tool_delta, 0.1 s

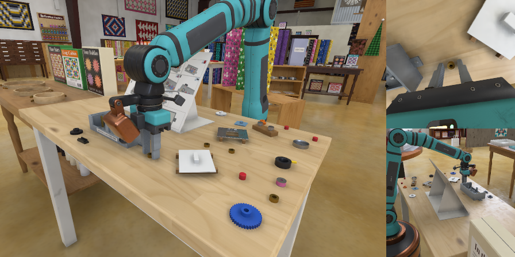R -103 262 495, 0 100 0, 72 0 -70, 32. Base. Camera 277, 1 36 93, 100 -4 0

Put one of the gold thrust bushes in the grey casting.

R500500500500500500468
